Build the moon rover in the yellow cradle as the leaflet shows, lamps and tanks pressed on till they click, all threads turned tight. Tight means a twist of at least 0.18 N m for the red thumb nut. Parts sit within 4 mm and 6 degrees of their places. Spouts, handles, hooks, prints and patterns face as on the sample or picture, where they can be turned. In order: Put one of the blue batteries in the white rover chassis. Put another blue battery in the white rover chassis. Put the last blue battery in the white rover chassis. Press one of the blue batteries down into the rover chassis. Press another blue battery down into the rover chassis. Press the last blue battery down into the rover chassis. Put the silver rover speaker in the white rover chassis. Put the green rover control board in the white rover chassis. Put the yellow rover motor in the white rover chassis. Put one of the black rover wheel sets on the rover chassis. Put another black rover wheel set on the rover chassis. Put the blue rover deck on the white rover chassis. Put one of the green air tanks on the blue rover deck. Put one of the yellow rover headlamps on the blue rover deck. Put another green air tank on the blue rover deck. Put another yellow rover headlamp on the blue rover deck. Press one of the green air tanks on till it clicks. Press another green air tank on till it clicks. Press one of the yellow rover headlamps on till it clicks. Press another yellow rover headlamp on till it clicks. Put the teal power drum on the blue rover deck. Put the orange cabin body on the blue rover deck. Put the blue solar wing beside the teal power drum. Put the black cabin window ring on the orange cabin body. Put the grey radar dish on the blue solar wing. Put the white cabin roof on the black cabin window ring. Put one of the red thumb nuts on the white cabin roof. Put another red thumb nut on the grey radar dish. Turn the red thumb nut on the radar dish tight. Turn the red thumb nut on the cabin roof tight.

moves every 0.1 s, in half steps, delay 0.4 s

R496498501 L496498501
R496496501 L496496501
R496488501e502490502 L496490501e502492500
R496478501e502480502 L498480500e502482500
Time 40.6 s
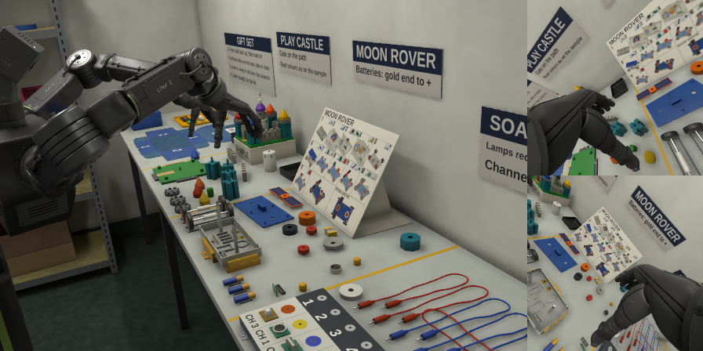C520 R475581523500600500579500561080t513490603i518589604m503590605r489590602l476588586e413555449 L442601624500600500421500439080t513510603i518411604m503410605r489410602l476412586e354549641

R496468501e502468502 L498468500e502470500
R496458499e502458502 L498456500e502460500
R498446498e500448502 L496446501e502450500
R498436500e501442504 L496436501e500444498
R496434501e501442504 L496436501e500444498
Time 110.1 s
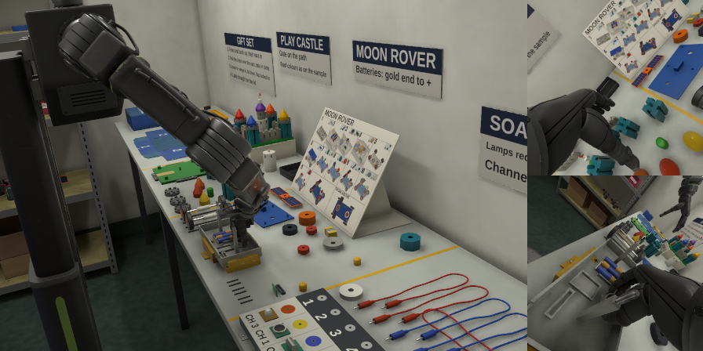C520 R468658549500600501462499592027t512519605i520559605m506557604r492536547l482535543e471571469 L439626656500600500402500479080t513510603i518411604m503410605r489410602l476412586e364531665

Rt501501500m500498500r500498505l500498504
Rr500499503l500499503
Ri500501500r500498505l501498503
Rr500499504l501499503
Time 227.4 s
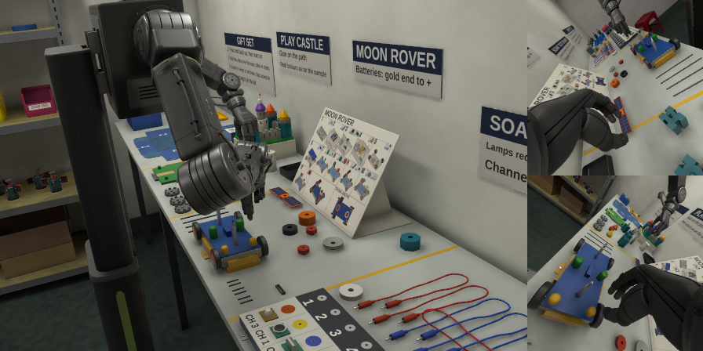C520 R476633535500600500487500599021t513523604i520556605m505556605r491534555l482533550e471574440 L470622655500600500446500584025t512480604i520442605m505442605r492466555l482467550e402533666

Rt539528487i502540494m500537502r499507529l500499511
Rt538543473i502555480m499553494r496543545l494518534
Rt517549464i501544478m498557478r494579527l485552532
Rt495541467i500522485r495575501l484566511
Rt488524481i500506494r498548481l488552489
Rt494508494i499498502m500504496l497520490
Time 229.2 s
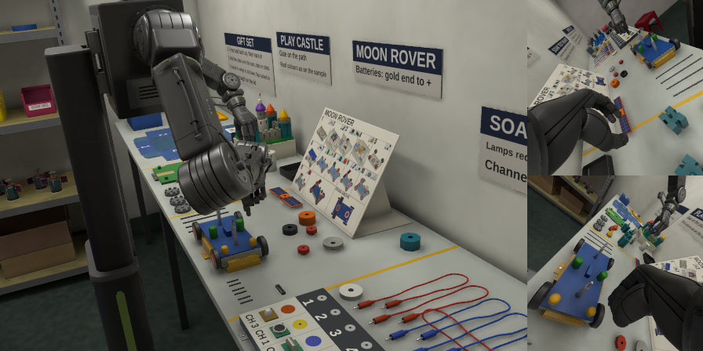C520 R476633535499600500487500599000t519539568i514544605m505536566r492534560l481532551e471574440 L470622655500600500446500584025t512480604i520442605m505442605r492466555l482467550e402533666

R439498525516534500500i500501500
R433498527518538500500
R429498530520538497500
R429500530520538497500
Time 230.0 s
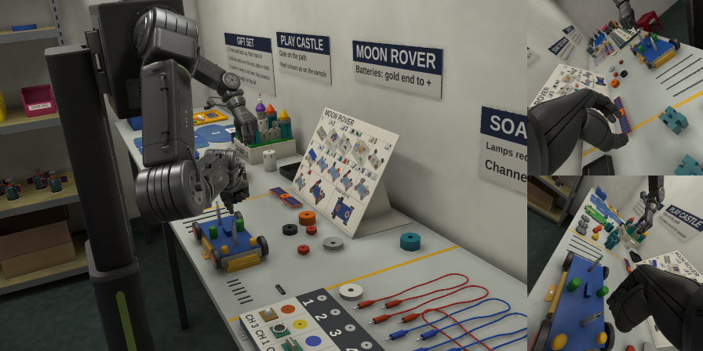C520 R462633542502599514514486598000t518537568i515538604m505537562r492534555l481532550e444578441 L470622655500600500446500584025t512480604i520442605m505442605r492466555l482467550e402533666

R475534507506514497500
R490524501
hold
R500504498
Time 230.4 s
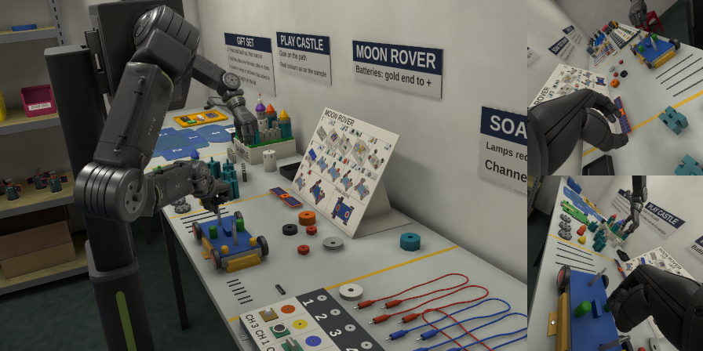C520 R452636547508597523534476591000t518537568i515539604m505537562r492534555l481532550e420576449 L470622655500600500446500584025t512480604i520442605m505442605r492466555l482467550e403533666

hold
hold
hold
R500508498
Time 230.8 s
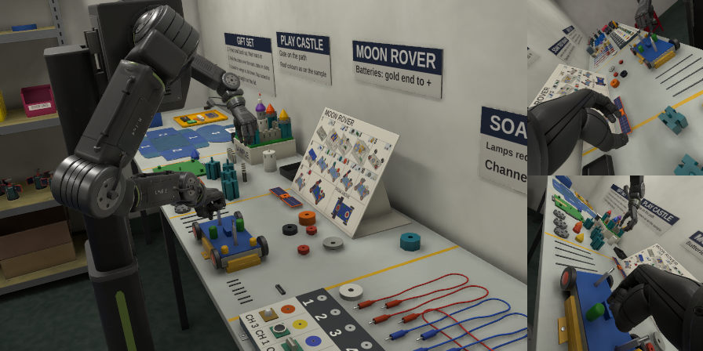C520 R450640548510596524537474589000t518537568i515540604m505537562r492534555l481532550e416576451 L470622655500600500446500584025t512480604i520442605m505442605r492466555l482467550e403533666

R500516498
R500522498
R500522498
R499524496
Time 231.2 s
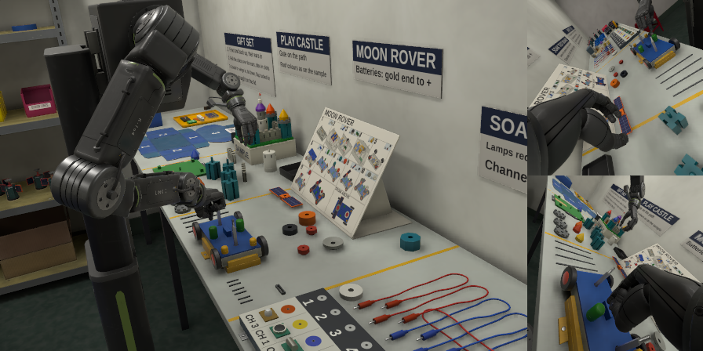C520 R450640548510597524537474589000t518537568i515540604m505537562r492534555l481532550e416576451 L470622655500600500446500584025t512480604i520442605m505442605r492466555l482467550e403533666

R499524496
R499528494
R499532494i499503501
R501532492i499503501
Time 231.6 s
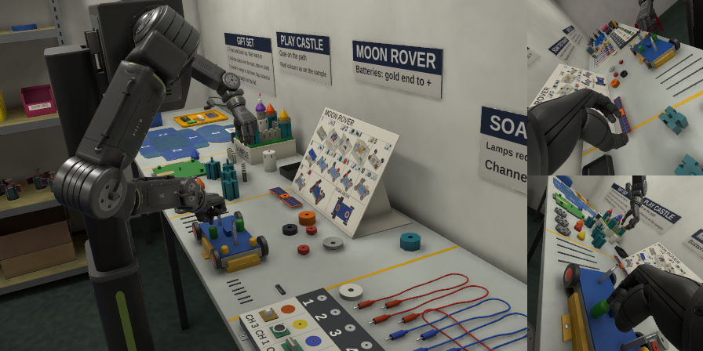C520 R450644548510597524537474589000t518537568i515540604m505537562r492534555l481532550e416577452 L470622655500600500446500584025t512480604i520442605m505442605r492466555l482467550e403533666

hold
R501532494
Ri499503501
R502500500500500500500i500499500 L504500499
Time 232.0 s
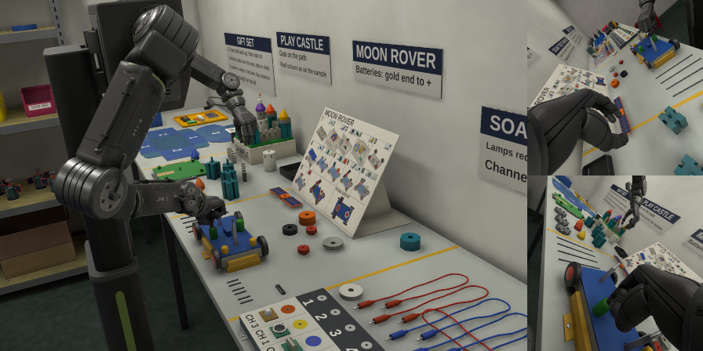C520 R450645548510596526537472589000t518537568i515540604m505537562r492534555l481532550e417577452 L470621655500600500446500584025t512480604i520442605m505442605r492466555l482467550e403533666

Ri499503501
Ri500502500
Ri500501500
Ri499503501
Ri499504501
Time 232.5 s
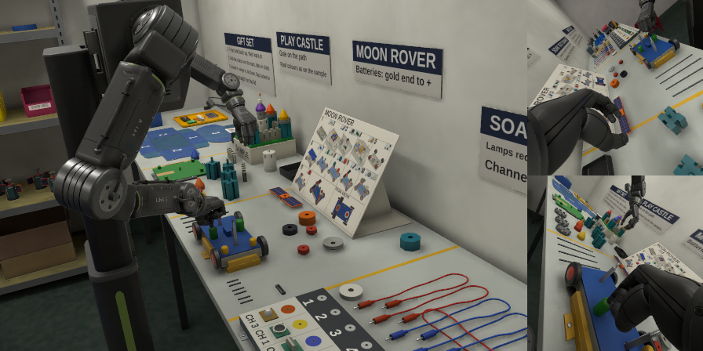C520 R450645548510596526537472588000t518537568i514540604m505537562r492534555l481532550e417577452 L470622655500600500446500584025t512480604i520442605m505442605r492466555l482467550e403533666

R502496498498500500500i500499500
R506490499494500501500i499502501
R523484507i500498500
R547484516
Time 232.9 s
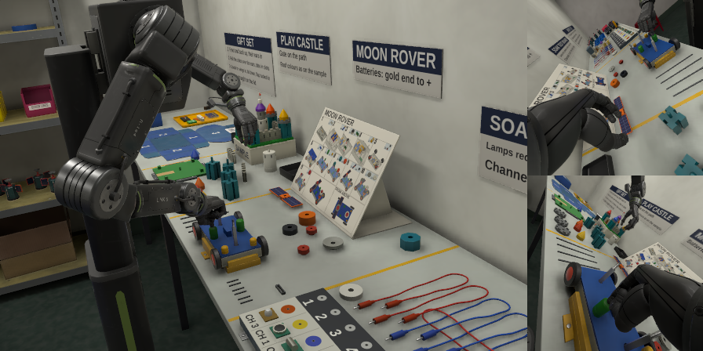C520 R450645548510596526537472588000t518537568i514541604m505537562r492534555l481532550e417577452 L470622655500600500446500584025t512480604i520442605m505442605r492466555l482467550e403533666

R568488525
R581494533
R575502532
R560510524
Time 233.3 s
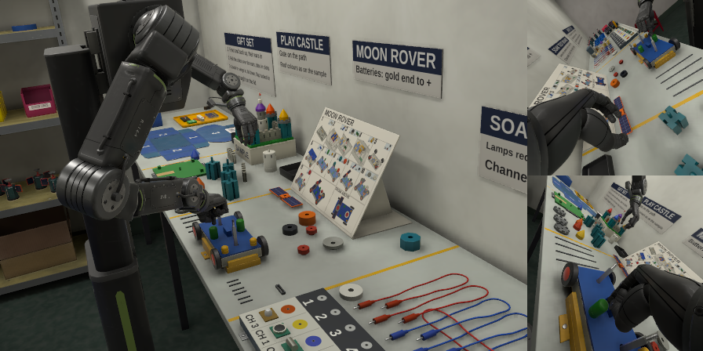C520 R453643549510597524537474589000t518537568i514541605m505537562r492534555l481532550e419579452 L470622655500600500446500584025t512480604i520442605m505442605r492466555l482467550e403533666

R536516513
R517520504
R506524497
R499530494i500501500
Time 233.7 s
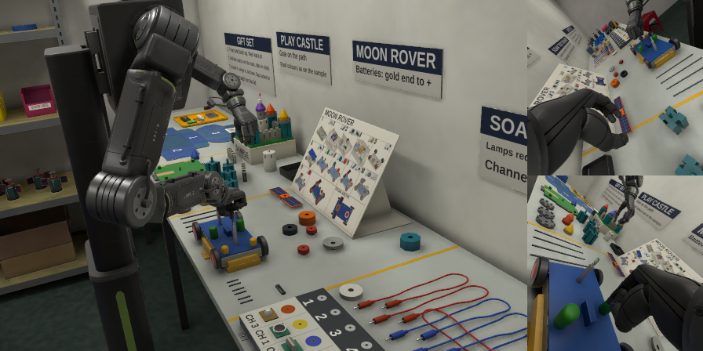C520 R466643555510597524537474589000t518537568i514540604m505537562r492534555l481532550e430586456 L470622655500600500446500584025t512480604i520442605m505442605r492466555l482467550e403533666

R499534492
Ri500501500
Ri500500501
L502500500
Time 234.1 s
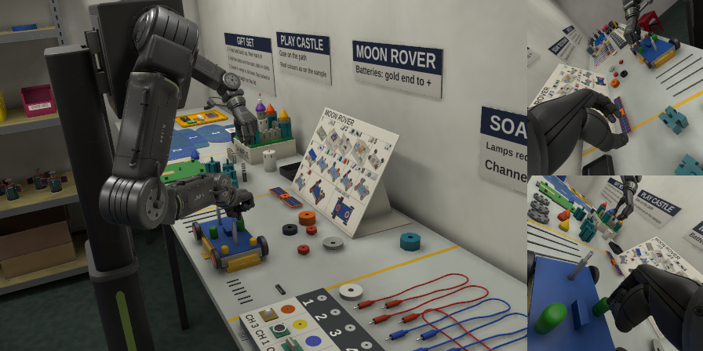C520 R468645556510596525537473589000t518537568i514541605m505537562r492534555l481532550e432587457 L470622655500600500446500584025t512480604i520442605m505442605r492466555l482467550e403533666

hold
R499532494
R499528494i500502501
R499514496
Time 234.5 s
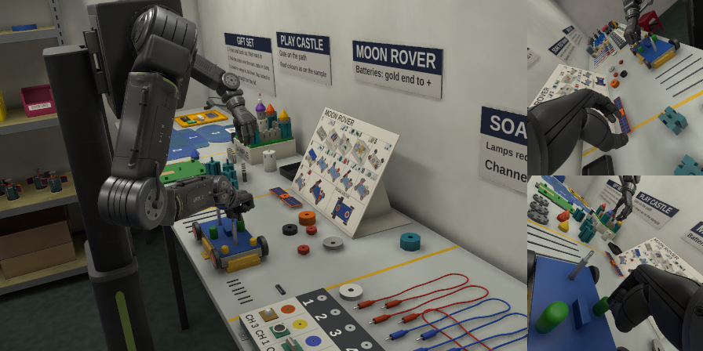C520 R468645555511596526537472588000t518537568i514541605m505537562r492534555l481532550e432587456 L470622654500600500446500584025t512480604i520442605m505442605r492466555l482467550e403533666

R503496494
R511476478i500498499
R522458457i500497499
R532448425
R539456404
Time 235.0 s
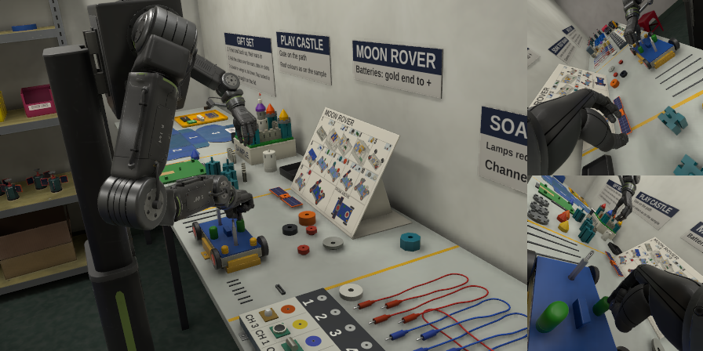C520 R468645555510596525537473589000t518537568i514542605m505537562r492534555l481532550e432587456 L470622654500600500446500584025t512480604i520442605m505442605r492466555l482467550e403533666

R539496402
R535534414
R523558444i500501500
R512560470
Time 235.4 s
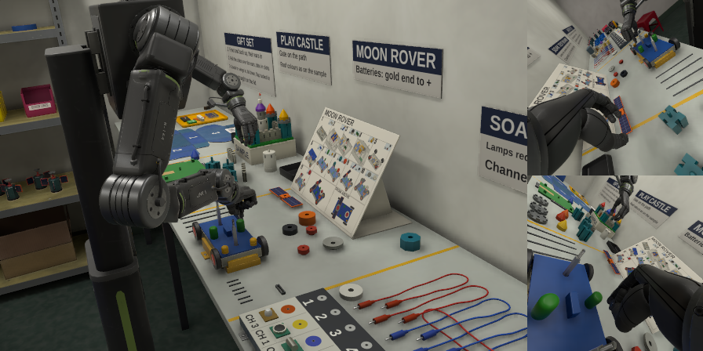C520 R472639547510597524537474589000t518537568i514540605m505537562r492534555l481532550e437581446 L470622655500600500446500584025t512480604i520442605m505442605r492466555l482467550e403533666

R504548487
R499538492i500499500
R497532494i500498500
R497532492
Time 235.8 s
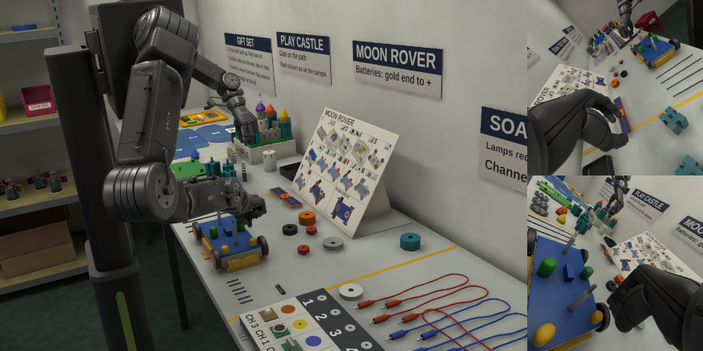C520 R477644534510597524537474589000t518537568i515540604m505537562r492534555l481532550e442577439 L470622655500600500446500584025t512480604i520442605m505442605r492466555l482467550e403533666

R497532492i500499500
hold
hold
hold
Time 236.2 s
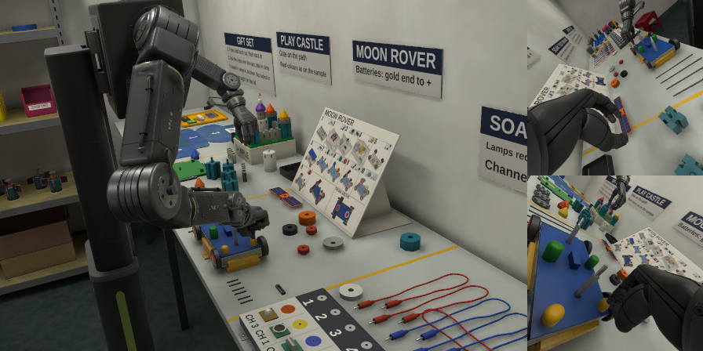C520 R477649534510596525537473589000t518537568i514540605m505537562r492534555l481532550e443577441 L470622655500600500446500584025t512480604i520442605m505442605r492466555l482467550e403533666

R500512498
R500494500
R496464499
R485436494
R457424482
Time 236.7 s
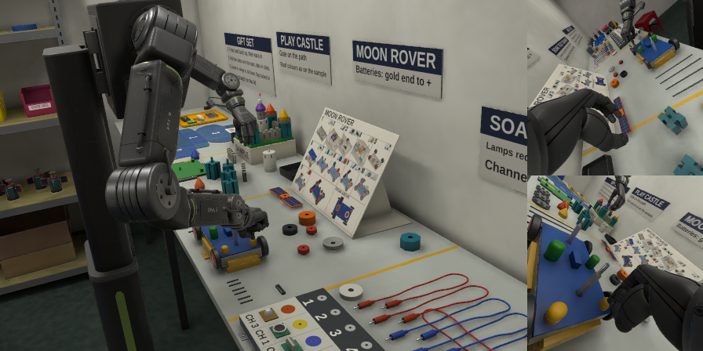C520 R477649533511596526537472589000t518537568i514541605m505537562r492534555l481532550e442577440 L469622655500600500446500584025t512480604i520442605m505442605r492466555l482467550e403533666

R427438468
R412484462
R414528461
R438556472
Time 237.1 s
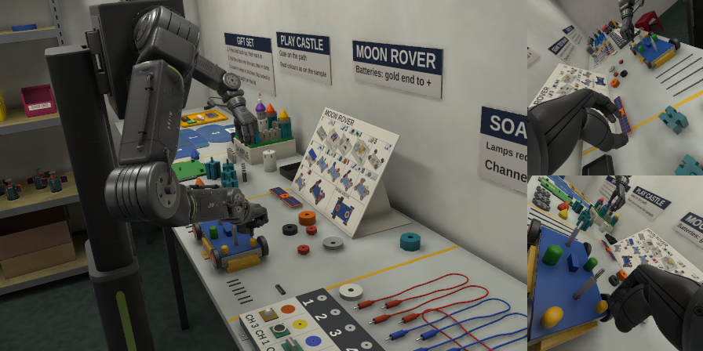C520 R476643533510597524537474589000t518537568i515539604m505537562r492534555l481532550e440574437 L470622655499600500446500584025t512480604i520442605m505442605r492466555l482467550e403533666

R463562483
R485550492
R495538495
R497532494
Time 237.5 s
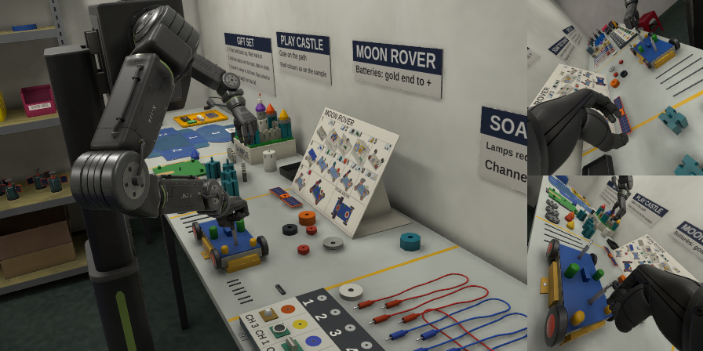C520 R462641528510597524537474589000t518537568i515539604m505537562r492534555l481532550e428568436 L470621655500600500446500584025t512480604i520442605m505442605r492466555l482467550e403533666

R497532494i500501500
R497532492i500501500
R499530494
hold
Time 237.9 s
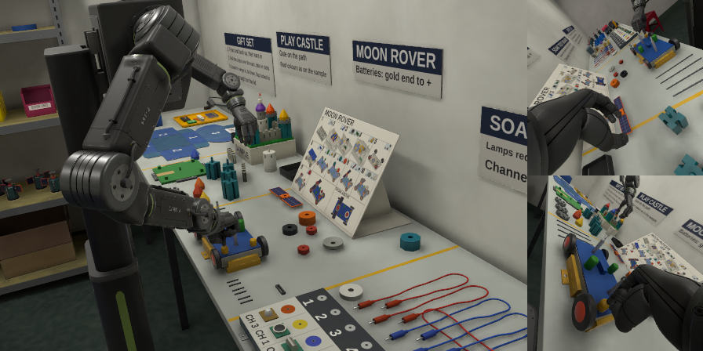C520 R459648526510596524537474589000t518537568i515539604m505537562r492534555l481532550e427570438 L470622655500600500446500584025t512480604i520442605m505442605r492466555l482467550e403533666

hold
R499516496
R499502496
R500484498
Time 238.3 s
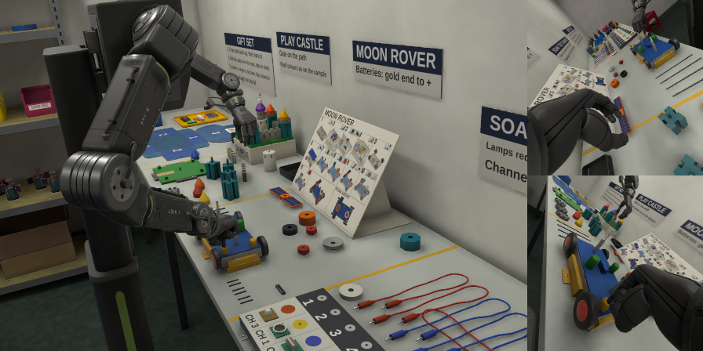C520 R459649526511596526537472589000t518537568i514540604m505537562r492534555l481532550e427570438 L470622655500600500446500584025t512480604i520442605m505442605r492466555l482467550e403533666

R500462500
R500434500
R500420498i500501500
R500426498i500501500
R500442500i500501500
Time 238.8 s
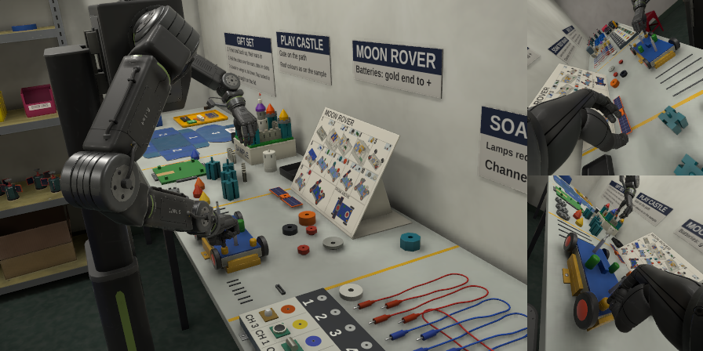C520 R459648526510597524537474589000t518537568i515539604m505537562r492534555l481532550e427569437 L470622655500600500446500584025t512480604i520442605m505442605r492466555l482467550e403533666

R500464500i499500500
Ri499500500
R500494498i500501501
Ri500502501
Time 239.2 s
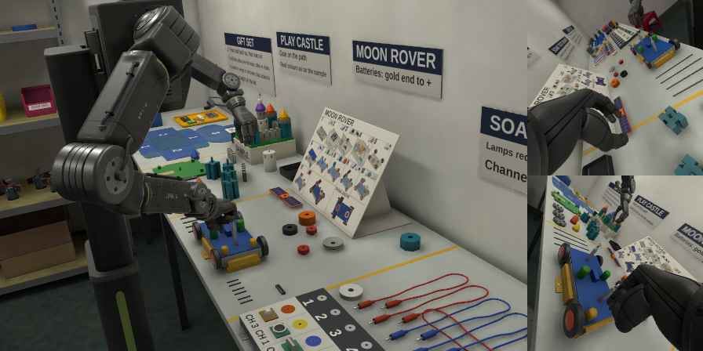C520 R459636526510597524537474589000t518537568i515538604m505537562r492534555l481532550e426563433 L470622655500600500446500584025t512480604i520442605m505442605r492466555l482467550e403533666

hold
hold
hold
hold
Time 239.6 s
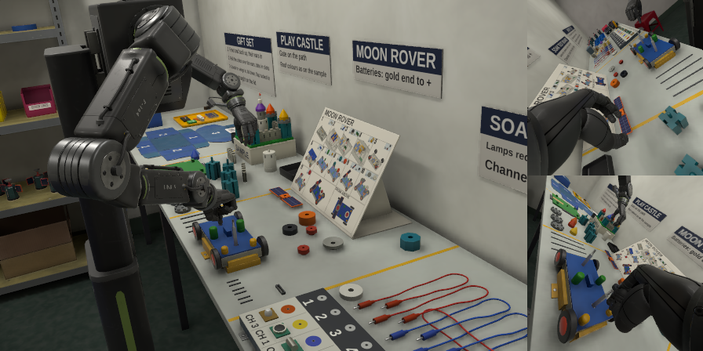C520 R459632526510597524537474589000t518537568i515538604m505537562r492534555l481532550e426562432 L470622655500600500446500584025t512480604i520442605m505442605r492466555l482467550e403533666

R502502498
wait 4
Rt499500507i499508502m500500504
Rt498493525i499521504m499502518
Rt496473535i501538502m499520535
Rt496457528i504540499m500546537l501500500
Rt497462513i505528496m501544524
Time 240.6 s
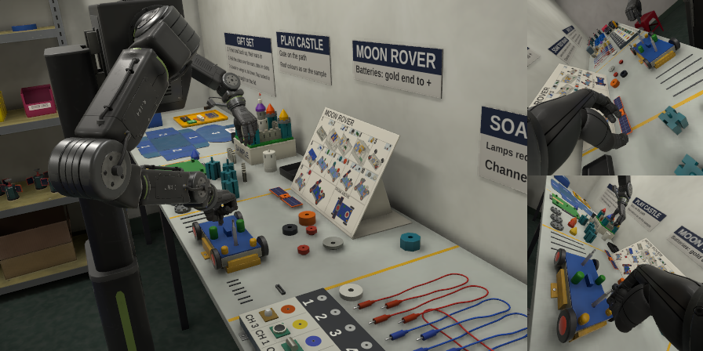C520 R460633526510597524537474589000t518537568i515540605m505537562r492534555l481532550e426562432 L470622655500600500446500584025t512480604i520442605m505442605r492466555l482467550e403533666

Ri505515496m501530507
Rt499490498m501516500
hold
hold
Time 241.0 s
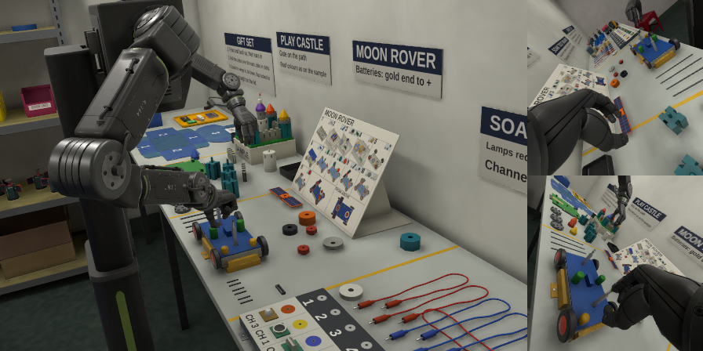C520 R460633526510597524537474589054t514506605i516579607m504566603r492534555l482532550e426562432 L470622655500600500446500584025t512480604i520442605m505442605r492466555l482467550e403533666

R522504501498504500500t500503501i500499500m500496500
R551508503496510501500t500509501i500494500m500490500
R588514508494516503500t500511501i500491500m500488500
R614518511492522503500t500505500i500493499m500495500
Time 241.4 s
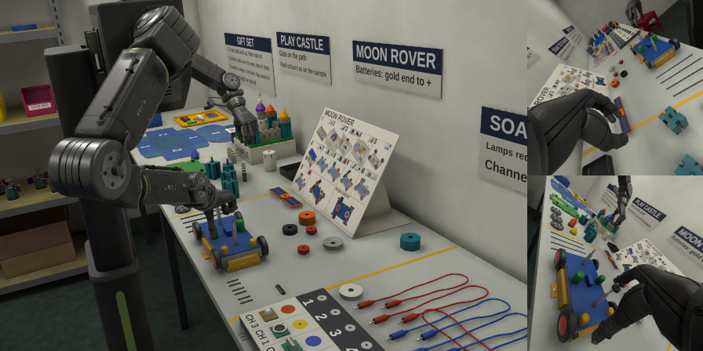C520 R460633526510597524537474589080t512491604i520585605m505589605r492534555l482532550e426562432 L470622655500600500446500584025t512480604i520442605m505442605r492466555l482467550e403533666

R633520512492526503500t500503500i500499499m500495500
R639520513492528503500t500504500i500501500
R641520515493528505500t501522499i499492500m500488499r500500498l500501499
R641518515493528505500t500501500i500499500m500499500r500500501l500501500
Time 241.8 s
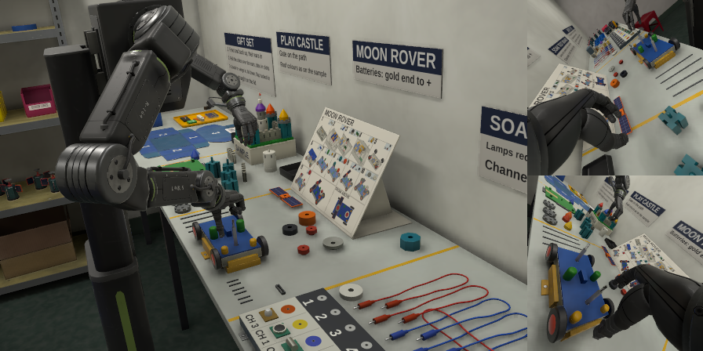C520 R469634527510597521543477587065t513500605i520577606m505579605r492534555l482532550e431568435 L470622655500600500446500584025t512480604i520442605m505442605r492466555l482467550e403533666

R641518515495528505500t501514499i500492500m500493500r500500499l500500499
R641518513495528505500t500491500i501504500m500505501r500500501l500500501
R641518513495528505500m500504500
R641518513493528505500
